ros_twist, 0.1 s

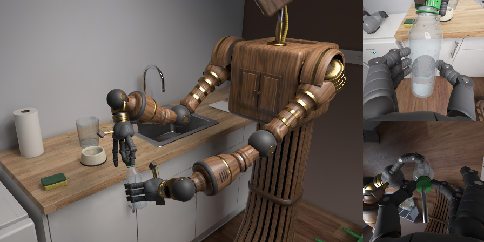R 688 -180 1123, 14 45 -88, -13 -88 -46, 25, tips 0 -22 144, 23 78 145, 0 21 145, -23 78 145. L 698 -129 1032, 11 -91 -39, -98 -4 -18, 49, tips 0 34 145, 23 -33 146, 0 -33 146, -23 -32 146. Camera 1289 690 1697, -66 -66 -37, -71 70 2

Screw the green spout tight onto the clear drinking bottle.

right_twist: {linear: {x: 0.002, y: -0.005, z: 0.000}, angular: {x: 0.00, y: 0.00, z: 0.00}}
right_gripper: {position: 0.010}
right_thumb: {thumb_x: 0.000, thumb_y: 0.000, thumb_z: 0.000}
right_index: {index_x: 0.000, index_y: 0.000, index_z: 0.000}
right_middle: {middle_x: 0.000, middle_y: 0.000, middle_z: 0.000}
right_ring: {ring_x: 0.000, ring_y: 0.000, ring_z: 0.000}
left_twist: {linear: {x: -0.002, y: -0.004, z: -0.001}, angular: {x: 0.00, y: 0.00, z: 0.00}}
left_gripper: {position: 0.034}
left_thumb: {thumb_x: 0.000, thumb_y: 0.000, thumb_z: 0.000}
left_index: {index_x: 0.000, index_y: 0.000, index_z: 0.000}
left_middle: {middle_x: 0.000, middle_y: 0.000, middle_z: 0.000}
left_ring: {ring_x: 0.000, ring_y: 0.000, ring_z: 0.000}
